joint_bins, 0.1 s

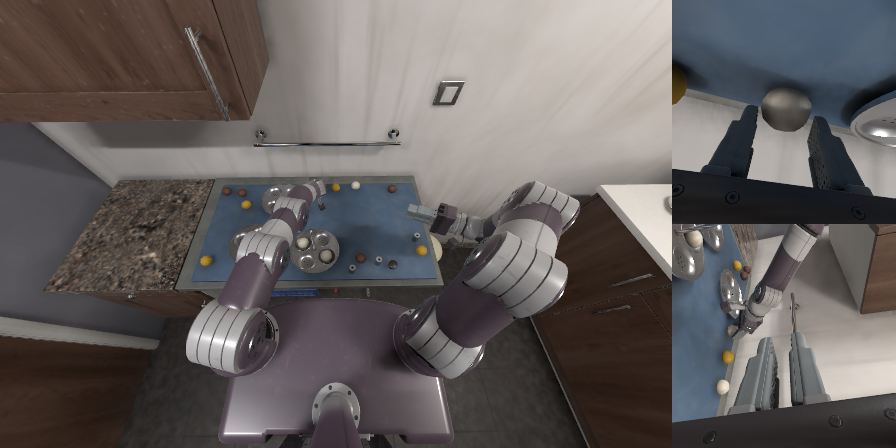R joints 42 32 52 73 -109 -93 110, 432 -239 1152, 39 92 -7, 2 7 100, 16. L joints -12 93 6 32 -65 18 82, 743 109 918, 68 14 -72, -21 98 -1, 47. Torso joints 870. Base. Head 0 57. Camera 14 -2 1732, 54 0 -84, 0 -100 0

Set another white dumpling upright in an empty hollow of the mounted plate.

128 128 128 128 128 128 128 42 128 128 128 128 128 128 128 128 128 128 128 128 128 128
